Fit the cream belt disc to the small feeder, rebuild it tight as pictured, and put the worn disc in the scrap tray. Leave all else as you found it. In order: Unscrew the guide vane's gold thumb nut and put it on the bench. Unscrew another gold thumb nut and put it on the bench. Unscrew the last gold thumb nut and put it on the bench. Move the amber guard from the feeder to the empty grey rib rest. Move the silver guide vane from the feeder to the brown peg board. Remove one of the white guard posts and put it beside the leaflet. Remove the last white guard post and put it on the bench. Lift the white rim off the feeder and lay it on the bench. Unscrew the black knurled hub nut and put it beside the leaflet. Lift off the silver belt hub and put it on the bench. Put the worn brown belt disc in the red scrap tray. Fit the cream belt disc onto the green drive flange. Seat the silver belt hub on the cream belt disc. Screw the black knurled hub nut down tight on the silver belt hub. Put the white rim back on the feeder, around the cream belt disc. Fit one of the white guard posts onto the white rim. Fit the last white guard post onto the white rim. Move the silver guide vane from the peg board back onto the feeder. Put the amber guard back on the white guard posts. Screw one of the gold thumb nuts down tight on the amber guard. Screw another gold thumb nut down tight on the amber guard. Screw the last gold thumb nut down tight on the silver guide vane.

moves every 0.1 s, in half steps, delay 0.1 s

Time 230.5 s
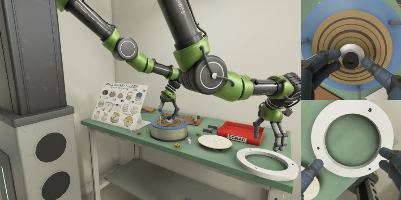C511 R612572417500600500514500401093t500444645i512554647m488555646e531503377 L525570499505600499400505501034t500526646i512475646m488476646e467481463

L497498503502644499500
L498498501502644499500
L498498501504644499500
L498498499504644499500
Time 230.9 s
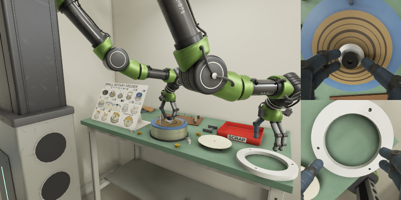C511 R612572417500600500514500401093t500444645i512554647m488555646e531503377 L525570499503600495434506574034t500526646i512475646m488476646e457493455

L498498499502644499500
L500498500501644498500
L500498500501642496500
L502498501501636496500
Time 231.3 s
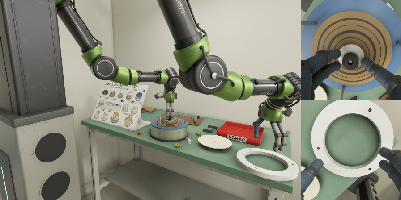C511 R612572417500600500514500401093t500444645i512554647m488555646e531503377 L525570499498600494510506599034t500526646i512475646m488476646e445501450

L501498502502596494500
L501496502502552494500
L498498501501518496500
hold
